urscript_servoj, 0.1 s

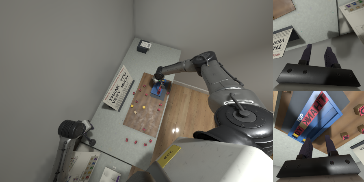R joints 47 53 -102 69 75 -39 39, 413 -460 95, 1 -2 -100, 20 98 -2, 40. L joints 22 34 -43 115 41 -105 51, 400 190 298, 0 0 -100, 0 100 0, 40. Torso joints 723. Base. Head -40 69. Camera 203 -36 966, 28 -23 -93, -64 -77 0
servoj([0.8275, 0.9244, -1.7792, 1.2091, 1.3144, -0.6757, 0.6729]) # right
rq_move(147) # right
servoj([0.3858, 0.5947, -0.7556, 2.0127, 0.7160, -1.8285, 0.8932]) # left
rq_move(146) # left
set_torso([0.723])
set_base([0.000, 0.000, 0.0000])
set_head([-0.6939, 1.1986])

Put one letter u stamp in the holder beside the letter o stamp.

servoj([0.8745, 0.8639, -1.8316, 1.2354, 1.2796, -0.6976, 0.2947]) # right
set_base([0.000, 0.000, 0.0004])
